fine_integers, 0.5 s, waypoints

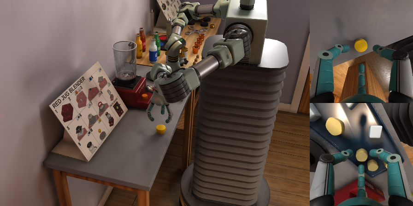R 371 -128 36, -1 0 -100, -26 97 0, 46, tips 0 -31 146, 27 16 146, -27 16 146. L 348 273 90, 0 0 -100, 0 -100 0, 64, tips 0 40 146, 35 -20 147, -34 -20 146. Base. Camera 57 1598 1084, 19 -81 -56, -97 -23 0
37058,-12793,3628,4132,-31086,56,4646,0,-3143,14640,2689,1569,14636,-2697,1554,14650,34836,27288,8985,-31409,-71,64,6386,0,4002,14604,3482,-2049,14687,-3417,-1955,14615,0,0,0

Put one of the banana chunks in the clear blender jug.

37094,-12762,2692,4145,-31112,46,3660,0,-2343,14640,2039,1169,14636,-2047,1154,14650,34810,27309,8997,-31410,-70,59,6364,0,3948,14584,3421,-2037,14607,-3451,-1970,14621,10,0,-1
